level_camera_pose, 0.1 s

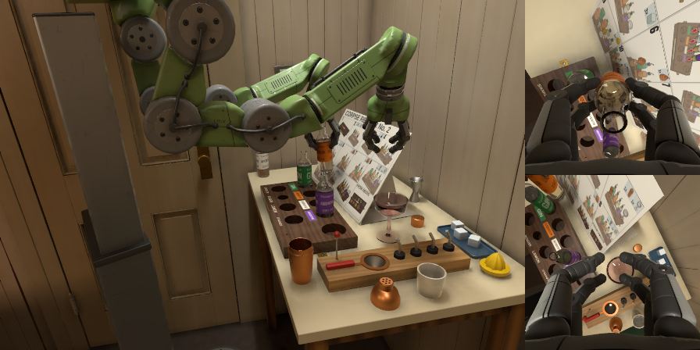R 294 264 838, 12 90 41, 96 0 -28, 20, tips 18 -18 147, 18 18 146, -18 18 146, -18 -18 147. L 184 337 1120, 12 98 16, 98 -8 -20, 33, tips 19 25 146, 18 -24 146, -18 -25 146, -18 25 146. Base. Camera 529, -3 36 93, 100 7 0
R574566460512590541596500472020t500500500i500500500m500500500r500500500 L546584530512598516598492480033t500500500i500500500m500500500r500500500 B500500500

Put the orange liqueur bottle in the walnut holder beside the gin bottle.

R573566459512590541596500472020t500500499r500499500 L539589519512598516599489492018t499485495i500523492m500523491r500476491
